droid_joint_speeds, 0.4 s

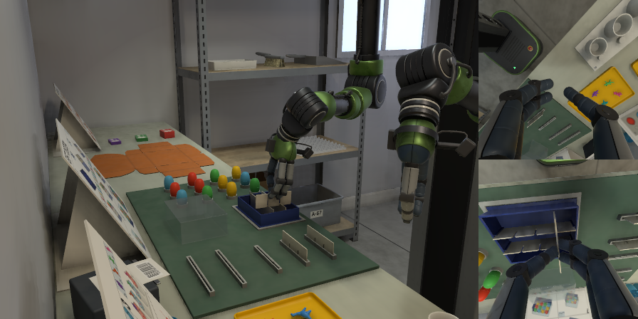R joints -29 -10 106 -39 -100 -62, 414 -125 880, 26 7 -96, -2 100 7, 0, tips 0 -7 145, 12 7 146, -12 7 146. L joints 6 -19 131 -21 -78 -148, 379 290 981, 0 0 -100, 77 64 0, 16, tips 0 17 146, 12 -16 146, -12 -16 146. Torso joints 736. Base. Camera 905 803 1266, -38 -88 -27, -92 40 -2

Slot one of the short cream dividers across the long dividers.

[0.06, 0.08, -0.13, 0.06, -0.02, -0.08, 1.00, 0.000, 0.000, 0.000, 0.000, 0.000, 0.000, 0.000, 0.000, 0.000, 0.00, 0.00, 0.00, 0.00, 0.00, 0.00, 0.88, 0.000, 0.000, 0.000, 0.000, 0.000, 0.000, 0.000, 0.000, 0.000, 0.000, 0.000, 0.000, 0.000]
